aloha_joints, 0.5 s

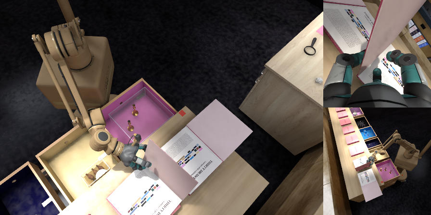R joints 66 50 149 58 55 15, 443 -561 123, 86 -25 -44, -23 -97 8, 46, tips 0 -33 119, 29 17 120, -30 17 120. Torso joints 226. Camera 500 -816 1151, 0 45 -89, 100 4 2
[1.153, 0.875, 2.593, 1.004, 0.958, 0.258, 0.35, 0.000, -0.033, 0.119, 0.029, 0.017, 0.120, -0.030, 0.017, 0.120, 0.226]

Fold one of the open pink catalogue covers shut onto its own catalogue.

[1.086, 0.622, 2.438, 0.709, 0.780, 0.783, 0.35, 0.000, -0.034, 0.119, 0.029, 0.017, 0.120, -0.029, 0.017, 0.120, 0.226]
